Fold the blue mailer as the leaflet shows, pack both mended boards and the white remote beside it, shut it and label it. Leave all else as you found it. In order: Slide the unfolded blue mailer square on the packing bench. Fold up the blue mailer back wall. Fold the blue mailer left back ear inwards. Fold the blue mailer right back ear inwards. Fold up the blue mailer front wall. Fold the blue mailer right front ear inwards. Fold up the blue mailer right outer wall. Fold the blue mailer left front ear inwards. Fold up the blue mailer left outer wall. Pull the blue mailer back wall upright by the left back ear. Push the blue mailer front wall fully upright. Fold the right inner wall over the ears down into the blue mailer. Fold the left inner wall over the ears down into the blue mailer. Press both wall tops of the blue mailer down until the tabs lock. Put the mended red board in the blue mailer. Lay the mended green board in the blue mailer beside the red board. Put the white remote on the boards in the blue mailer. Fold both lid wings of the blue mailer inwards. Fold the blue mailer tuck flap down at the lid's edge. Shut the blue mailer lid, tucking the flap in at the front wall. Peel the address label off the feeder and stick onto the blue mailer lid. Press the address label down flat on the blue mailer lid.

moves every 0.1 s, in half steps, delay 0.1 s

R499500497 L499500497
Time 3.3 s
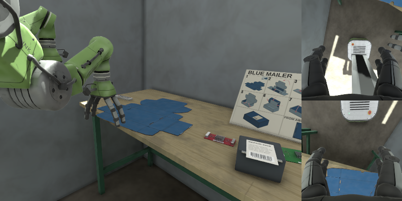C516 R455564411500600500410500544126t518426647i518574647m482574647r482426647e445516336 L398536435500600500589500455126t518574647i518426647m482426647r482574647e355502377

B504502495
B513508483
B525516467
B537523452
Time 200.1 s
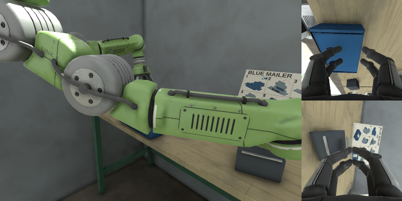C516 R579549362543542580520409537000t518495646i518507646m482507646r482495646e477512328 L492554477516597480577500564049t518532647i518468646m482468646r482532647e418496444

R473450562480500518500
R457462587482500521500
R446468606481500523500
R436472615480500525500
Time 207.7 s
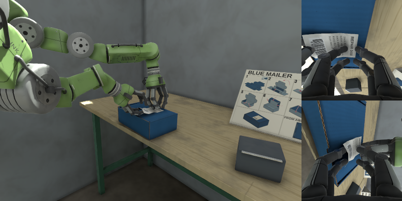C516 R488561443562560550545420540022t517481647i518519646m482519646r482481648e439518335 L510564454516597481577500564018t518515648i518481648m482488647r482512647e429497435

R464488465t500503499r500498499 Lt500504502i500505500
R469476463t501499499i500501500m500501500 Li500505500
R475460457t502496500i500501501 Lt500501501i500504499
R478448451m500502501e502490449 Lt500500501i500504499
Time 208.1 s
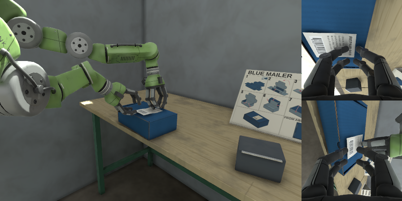C516 R481558435562561550546420540021t517483646i518520646m482519646r482480647e438516328 L510564454517597481577499564015t518517648i518486648m482488647r482512647e429497435

R475440448t501497501i500501501r500499500e505494446 Lt501500500i500504499
R476444450t501498500e507498453 Lt501500500i500503499
R481454459t500499500
R487470472 Lt500500501
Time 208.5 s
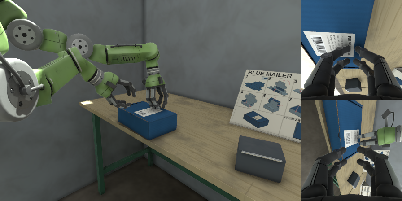C516 R476546424561561550546421540026t519479647i518521647m482521647r482479647e439514317 L510564454517597482577498564009t519515647i518489647m482488647r482512647e429498435

Lt500499501i500499500
Lt500498500
Li500498500
Lt500498500
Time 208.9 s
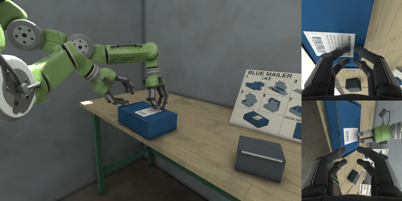C516 R475544422562561550546421540026t518479647i518521647m482521647r482479647e440513314 L510564454517597482577498564009t519514647i518489647m482488647r482512647e429498435

hold
Lt499498500
R496498499 Lt499497500
Re501514498
L491514495
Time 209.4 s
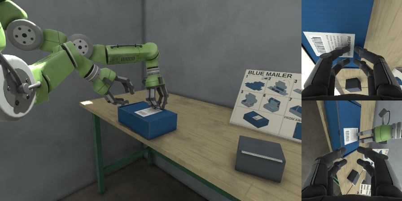C516 R475544422562561550546421540026t518479647i518521647m482521647r482479647e440513314 L510564454517597482577498564010t518514647i518488646m482488647r482512647e429498435

R498500499 Lt500497499
hold
L491512495t501496499
L488498493
L482484491
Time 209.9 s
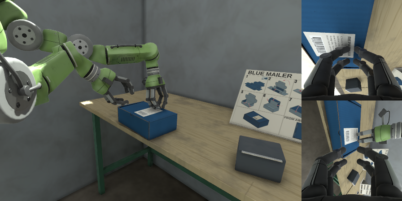C516 R475544422562561550546421540026t518479647i518521647m482521647r482479647e440514314 L510564454517597482577498564008t518512647i518488646m482488647r482512647e428498435

L472480483
L463486473t500502500
L459500468
L464506472
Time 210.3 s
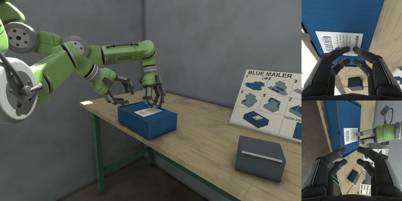C516 R475544422562561550546421540026t518479647i518521647m482521647r482479647e440514314 L505562451517597481577500564006t519510646i518488646m482488647r482512647e423501432

L475518480t500501500
L488520491
L495502496
L491482495
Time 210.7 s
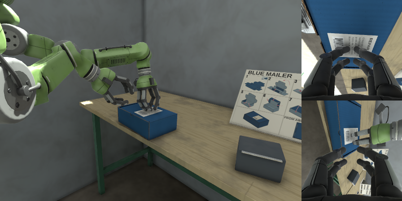C516 R475544422562561550546421540026t518479647i518521647m482521647r482479647e440514314 L500565446517597480577500564008t519512646i518488646m482488647r482512647e418504429

L478480483
L467486475
L465500472
L472510477
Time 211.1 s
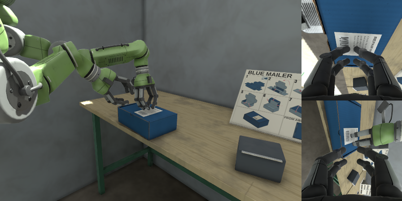C516 R475544422562561550546421540026t518479647i518521647m482521647r482479647e440514314 L496562444517597480577500564008t519512646i518488646m482488647r482512647e414505427

L482520485
L492522493
L496516499
L498506499
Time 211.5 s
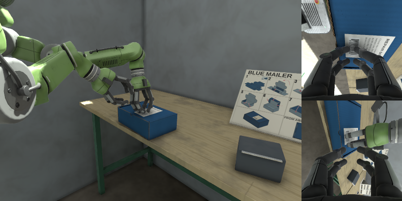C516 R475544422562561550546421540026t518479647i518521647m482521647r482479647e440514314 L492565440517597480577500564007t519511646i518488646m482488647r482512647e410508425

Lt500502501
hold
R500498496t500498500i500502500m500502500r500498500 L496502499t500506502i500497501m500497500r500503500
R508496484t500492500i500508500m500508500r500492500 L496484499t500513502i500490501m500491500r500509500
R516492468t500488500i500512500m500512500r500488500 L495464502t500521501i500482500m500486500r500514500
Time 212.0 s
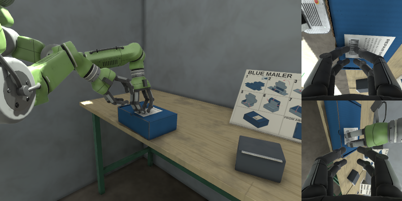C516 R475543421562561550546421540028t518478647i518522647m482522647r482478647e440514314 L492565440516597481577500564009t518512646i518487647m482487647r482513647e410508425

R526488448 L489446517t500520500i500481500m500482500r500518500
R532484437 L477444534t500512499m500486500r500515500
R530486443 L462438556t500504500i500493500m500491500
R522488457 L455434571r500504500
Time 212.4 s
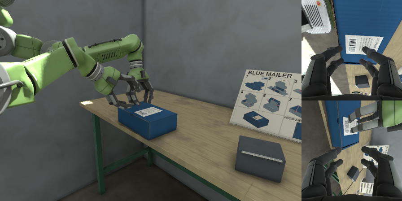C516 R482541410561561550546421540049t518467647i518532647m482533647r482467647e437511304 L489555445517597480577500564050t518534647i518468647m482470647r482531647e409504426

R511494476 L453434576t500499500
L457442571
R500500500 L465452555
L475464540
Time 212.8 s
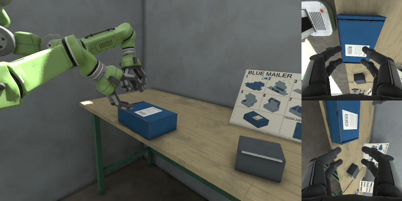C516 R484540406562561550546421540050t518467647i518533647m482533647r482467647e432511299 L480542460517597480577500564050t518533647i518467647m482467647r482533647e406499431

L484480520
hold
hold
hold
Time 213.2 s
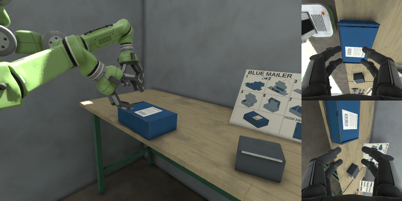C516 R484540406562561550546421540050t518467647i518533647m482533647r482467647e432511300 L478538464517597480577500564050t518533647i518467647m482467647r482533647e406496434

hold
hold
L498498499
hold
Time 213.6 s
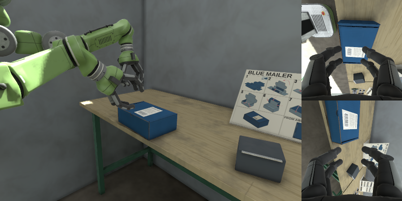C516 R484540406562561550546421540050t518467647i518533647m482533647r482467647e432511300 L478538464516597480577500564050t518533647i518467647m482467647r482533647e406496434

hold
hold
hold
hold
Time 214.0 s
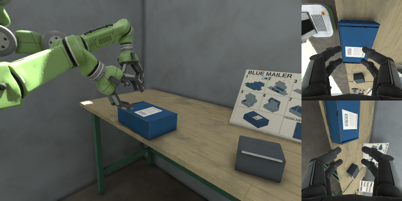C516 R484540406562561550546421540050t518467647i518533647m482533647r482467647e433511300 L478538464516597480577500564050t518533647i518467647m482467647r482533647e406496434

done
